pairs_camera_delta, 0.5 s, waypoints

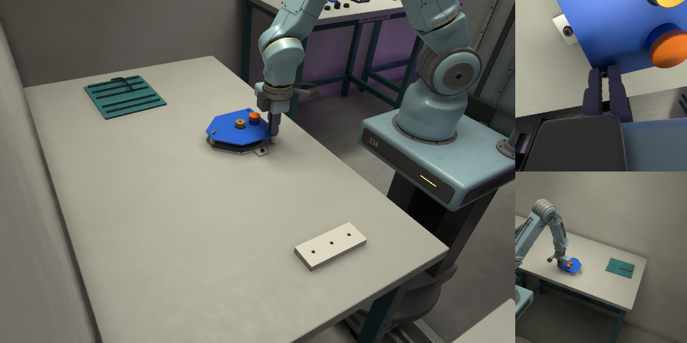R 39 -105 929, -5 78 62, -42 -58 69, 8. Base. Camera 543, 6 -78 -62

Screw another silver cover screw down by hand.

position x=-4 y=+1 z=+1 rotation rx=-3.3 ry=+53.5 rz=+41.9 grip=-8 | base forward=+0 left=+0 turn_left=+0.0
